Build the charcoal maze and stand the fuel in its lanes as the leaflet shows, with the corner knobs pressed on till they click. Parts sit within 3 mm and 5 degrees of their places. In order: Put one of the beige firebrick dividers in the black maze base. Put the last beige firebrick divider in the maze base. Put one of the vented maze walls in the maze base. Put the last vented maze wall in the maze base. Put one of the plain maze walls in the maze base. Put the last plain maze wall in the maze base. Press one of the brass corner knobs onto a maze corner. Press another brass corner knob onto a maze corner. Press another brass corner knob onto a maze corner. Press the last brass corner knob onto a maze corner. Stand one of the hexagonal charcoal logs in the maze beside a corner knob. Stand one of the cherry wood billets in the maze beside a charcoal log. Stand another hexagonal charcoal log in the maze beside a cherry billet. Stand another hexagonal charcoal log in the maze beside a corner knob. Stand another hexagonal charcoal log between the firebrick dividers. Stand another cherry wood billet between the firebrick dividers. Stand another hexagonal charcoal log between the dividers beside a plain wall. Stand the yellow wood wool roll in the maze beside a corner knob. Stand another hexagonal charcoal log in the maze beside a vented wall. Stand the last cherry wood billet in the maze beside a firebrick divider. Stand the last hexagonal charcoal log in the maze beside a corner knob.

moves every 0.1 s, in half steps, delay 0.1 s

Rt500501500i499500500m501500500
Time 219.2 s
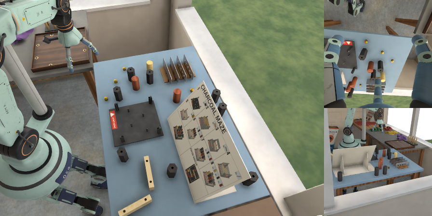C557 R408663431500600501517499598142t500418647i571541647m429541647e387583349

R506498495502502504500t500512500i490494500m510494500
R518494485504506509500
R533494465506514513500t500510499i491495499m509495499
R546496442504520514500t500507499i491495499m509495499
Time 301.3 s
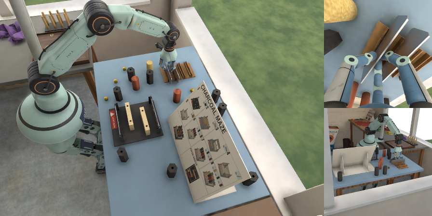C557 R513717465500600500597500525006t500489647i509506647m490506647e441618435

Rt500502499i497497498m503498498
Rt500507496i492495494m507496495
Rt500512494i489493492m510493492
Rt500512493i488492491m512492491
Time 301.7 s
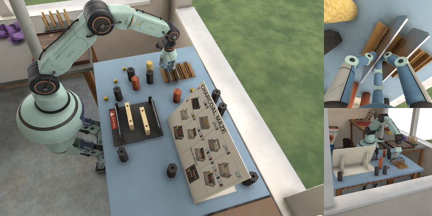C557 R513717465500600500597500525002t500489647i506504646m493505646e441618435

R500498500t500512494i488492492m512492492
R500484500
R500464500
R499442498t500511494
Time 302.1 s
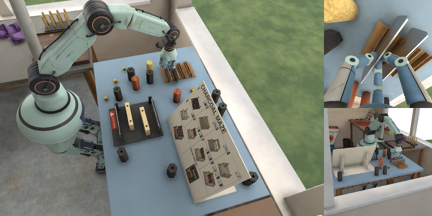C557 R513715465500600500597500525000t500490646i506504646m494504646e441617435

R497426493500496500500
R484416479500484500500
R469418461501470502500i489491493
R453438440499454503500
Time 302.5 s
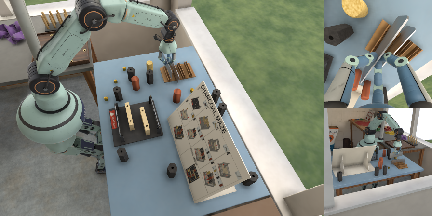C557 R511699462500600501595499533000t500490646i506504646m494504646e436611432

R442464425499444503500
R437486419500438504500
R436496417500436504500
R434500418500436504500
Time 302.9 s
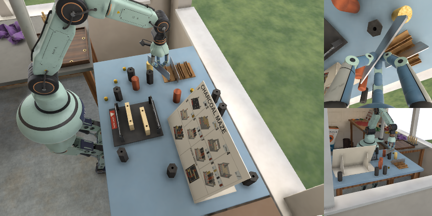C557 R498693446499600500573501569000t500490646i506504646m494504646e424598424

R434500418500438504500
R436500417502438504500
R436500417502438504500
R433500416500436504500
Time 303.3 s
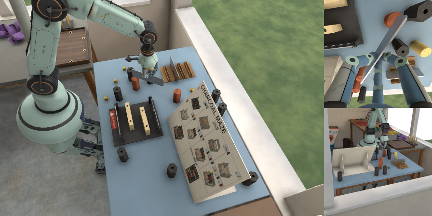C557 R484693428497600500534501594000t500490646i506504646m494504646e413590416

R434500418500436504500
R438500422502440504500
R447504432501448502500i490491493
R463514453501464502500
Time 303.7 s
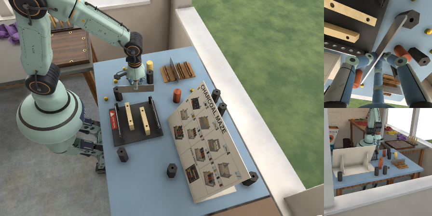C557 R471694411496600500489500599000t500490646i506504646m494504646e402585411

R480522476499480503500
R494518492
R499506498
hold
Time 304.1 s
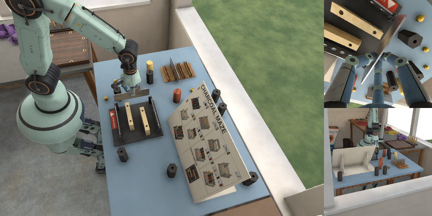C557 R467698406495600499476500597000t500490646i506504646m494504646e400584410

hold
R503504503495502504500
R505508506490504507500
R504516505
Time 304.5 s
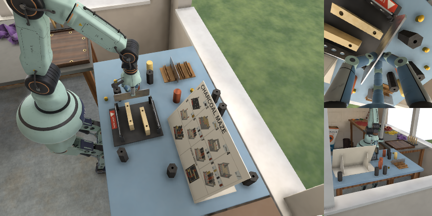C557 R467698406493600496477502597000t500490646i506504646m494504646e401585411

R501522502
R500522500
R500516500i491491493
R503510501
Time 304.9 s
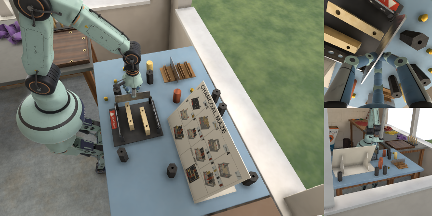C557 R467703407492599494477504597000t500490646i506504646m494504646e405586411

R504506500501500497500
R500512500502500490500
R493518499504500485500
R495512498503500488500
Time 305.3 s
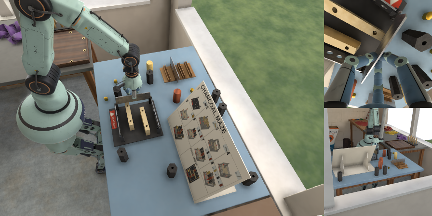C557 R467705407496600496478503597000t500490646i506504646m495504645e405586411

hold
hold
hold
R498514501
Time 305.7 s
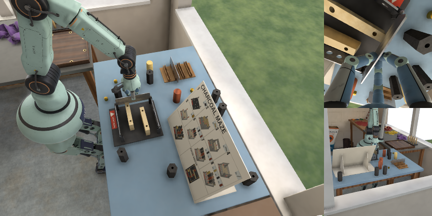C557 R467707407500600497478503597000t500490647i506504646m494504645e403586411

R496528502t499512494i491491494
R496536502
R498538501
R500532500
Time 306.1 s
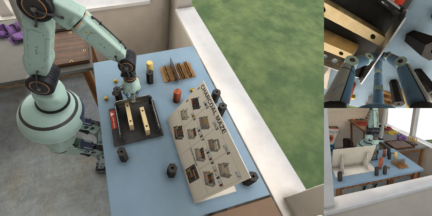C557 R467713407500600496478503597000t500490647i506503646m494504645e407587411

R498524501
R498512501
hold
Rt499513493i492491494
